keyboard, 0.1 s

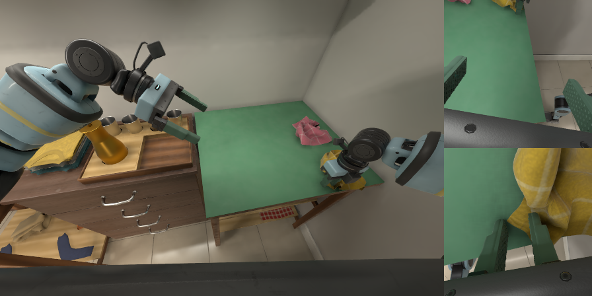R 393 497 263, 3 100 0, 99 -3 15, 25. L -57 226 285, 82 57 -5, -7 0 -100, 110. Base. Camera 510, 0 75 66, 100 0 0

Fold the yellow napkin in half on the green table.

R> d3 l1 x12
